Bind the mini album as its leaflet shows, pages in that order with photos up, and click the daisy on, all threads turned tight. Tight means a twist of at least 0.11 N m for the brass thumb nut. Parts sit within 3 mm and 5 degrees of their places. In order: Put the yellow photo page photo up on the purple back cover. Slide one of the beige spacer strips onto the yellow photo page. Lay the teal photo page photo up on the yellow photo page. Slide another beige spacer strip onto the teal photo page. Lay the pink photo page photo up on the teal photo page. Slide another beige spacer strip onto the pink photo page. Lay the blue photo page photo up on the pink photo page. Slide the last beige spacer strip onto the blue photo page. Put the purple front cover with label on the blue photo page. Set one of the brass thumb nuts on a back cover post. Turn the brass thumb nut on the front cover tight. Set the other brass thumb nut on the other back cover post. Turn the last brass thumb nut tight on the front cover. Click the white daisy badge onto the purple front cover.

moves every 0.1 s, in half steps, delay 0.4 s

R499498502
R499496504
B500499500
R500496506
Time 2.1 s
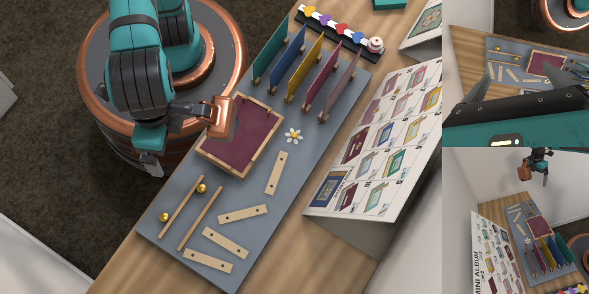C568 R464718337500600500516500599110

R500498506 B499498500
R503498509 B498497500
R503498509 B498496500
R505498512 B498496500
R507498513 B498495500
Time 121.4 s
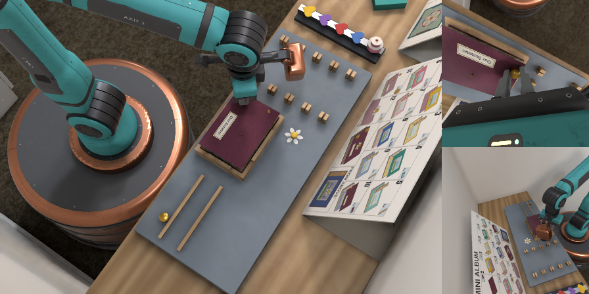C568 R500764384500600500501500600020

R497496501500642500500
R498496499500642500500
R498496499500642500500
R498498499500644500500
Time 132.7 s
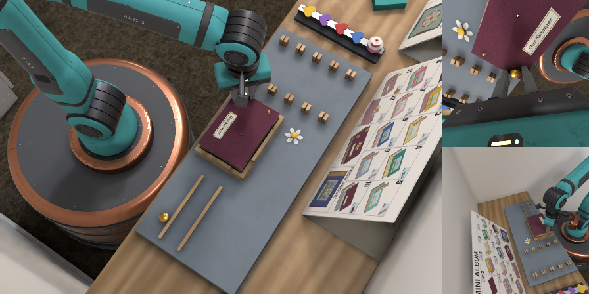C568 R500764384500600500402500479028

R499498502500468500500
hold
R498498499
hold
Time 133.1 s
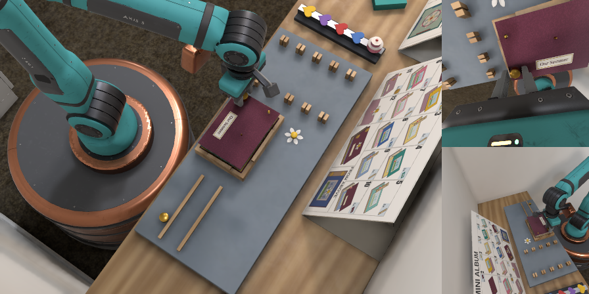C568 R500764384500600500449500414028

R498498499500502500472
hold
hold
hold
R497498501500508500500
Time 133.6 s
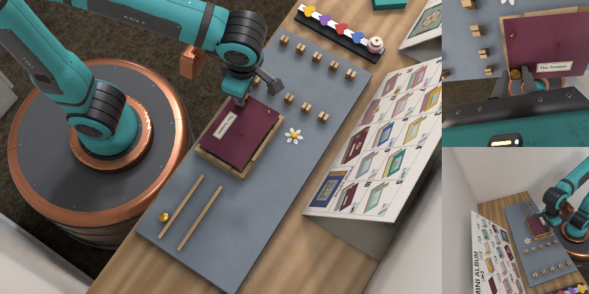C568 R500764384500600500457500410028

R497498501500546500500
R497498501500590500500
R498498499500624500500
R498498499500638500500
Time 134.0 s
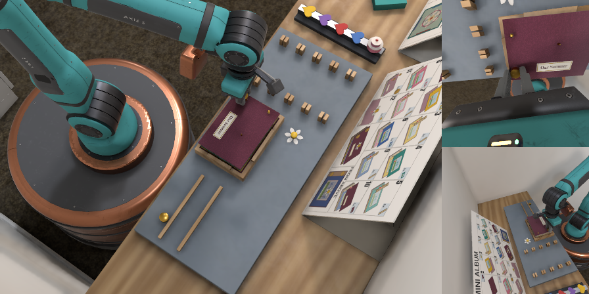C568 R500764384500600500456500410020

R498498499500642500500
R498498499500644500500
R498498499500644500500
R497498501500644500500
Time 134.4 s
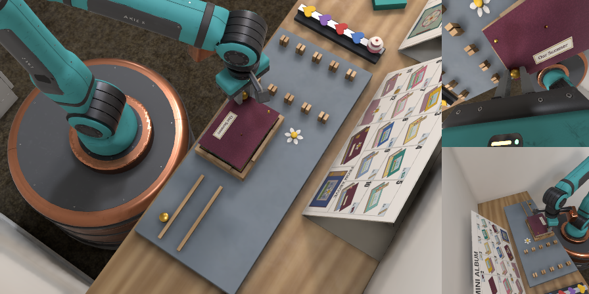C568 R500764384500600500418500443020

R497498501500642500500
R497498501500642500500
R498498499500642500500
R498498499500644500500
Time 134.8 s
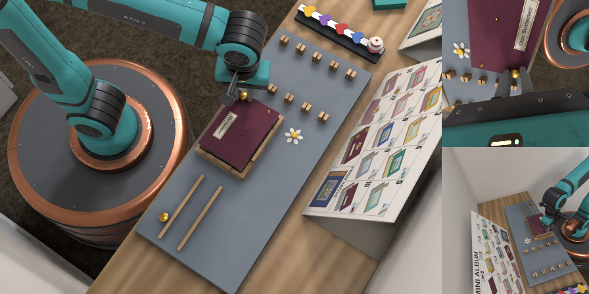C568 R500764384500600500403500523020

R498498499500644500500
R498498499498644499500
R497498501498642499500
R497498501498642499500
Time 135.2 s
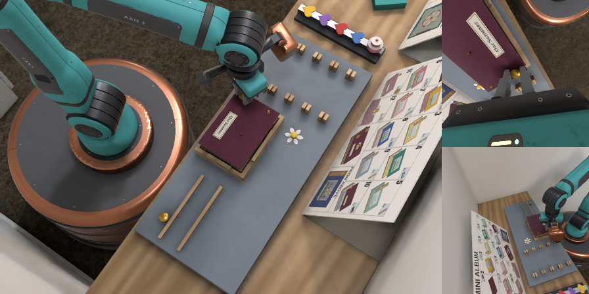C568 R500764384499600500452500588020

R498498499500642500500
R498498499500642500500
R500498500500644500500
R500498500498644499500
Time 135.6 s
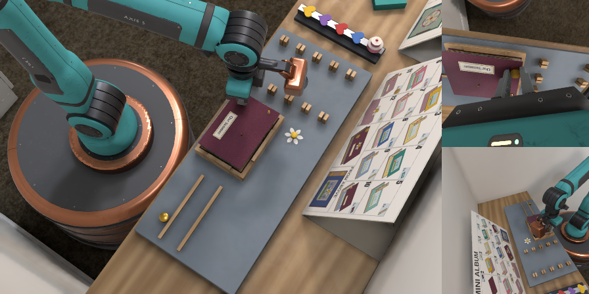C568 R500764384500600500523500597020

R498498499498644499500
R498498499500642500500
R498498499500642500500
R498498499500642500500
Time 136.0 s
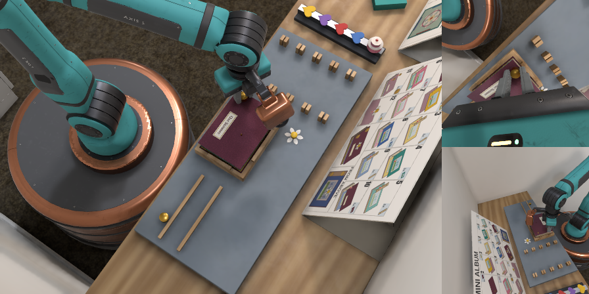C568 R500764384500600500592500539020

R498498499500644500500
R498498499500638500500
R498498499500616500500
R498498499500586500510
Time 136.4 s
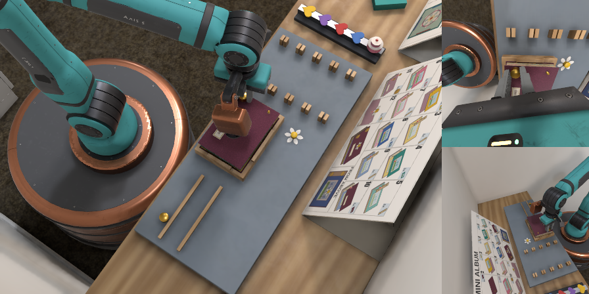C568 R500764384500600500591500458020

R498498499500550500508
hold
hold
R499498502500494500500
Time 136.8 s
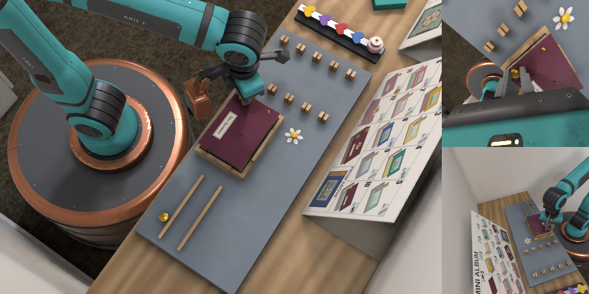C568 R500764384500600500543500410020

R499498502500456500500
R497498501500412500500
R497498501500380500500
R498498499500368500500
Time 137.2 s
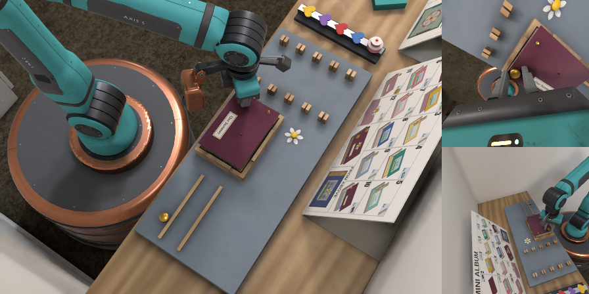C568 R500764384500600500523500403028

R498498499500364500500
R498498499500362500500
R497498501500362500500
R497496501501364498500
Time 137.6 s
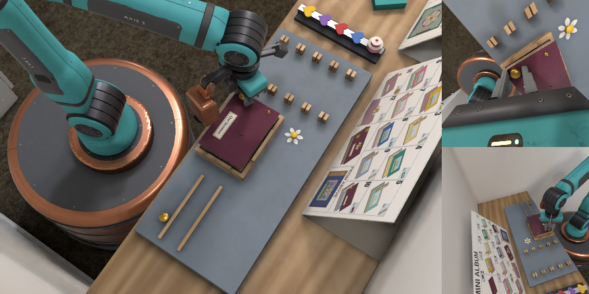C568 R500764384500600500558500419028

R497498501501364498500
R498498499501364498500
R498498499498364499500
R500498500498364499500
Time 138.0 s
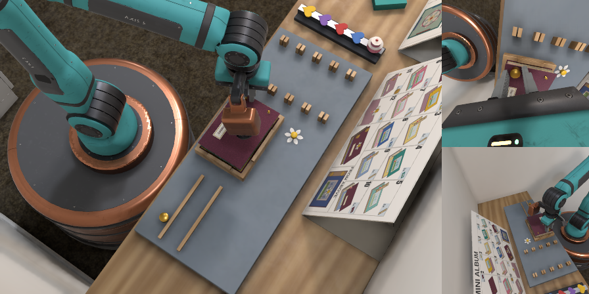C568 R500764384499600500600501495028

R499498502500364500500
R497498501500362500500
R498498499500362500500
R498498499500362500500
